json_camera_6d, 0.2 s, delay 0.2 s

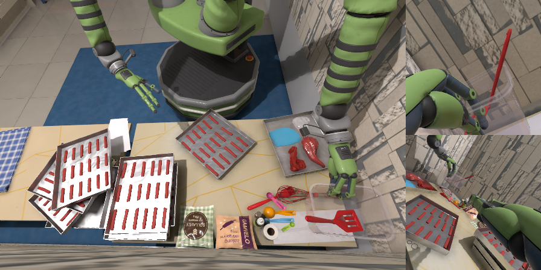R -230 -133 832, 32 70 64, 55 42 -73, 31, tips 62 122 85, 27 162 112, 4 173 119. L 396 170 610, 12 86 50, -6 -50 86, 0, tips 14 -33 147, 28 -44 143, 5 -48 145. Camera 1117, -9 -49 -87
{"right": {"position": [-0.230, -0.133, 0.832], "rotation": [0.774, -0.583, 0.247, 0.546, 0.416, -0.727], "gripper": 0.031, "thumb": [0.062, 0.122, 0.085], "index": [0.027, 0.162, 0.112], "middle": [0.004, 0.173, 0.119]}, "left": {"position": [0.396, 0.170, 0.610], "rotation": [-0.991, 0.132, 0.013, -0.056, -0.499, 0.865], "gripper": 0.000, "thumb": [0.014, -0.033, 0.147], "index": [0.028, -0.044, 0.143], "middle": [0.005, -0.048, 0.145]}}

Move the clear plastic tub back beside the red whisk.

{"right": {"position": [-0.230, -0.133, 0.832], "rotation": [0.774, -0.583, 0.247, 0.546, 0.416, -0.727], "gripper": 0.031, "thumb": [0.062, 0.122, 0.085], "index": [0.027, 0.162, 0.112], "middle": [0.004, 0.174, 0.119]}, "left": {"position": [0.399, 0.176, 0.613], "rotation": [-0.990, 0.143, 0.013, -0.062, -0.507, 0.860], "gripper": 0.000, "thumb": [0.021, -0.068, 0.141], "index": [0.019, -0.028, 0.134], "middle": [0.005, -0.033, 0.137]}}
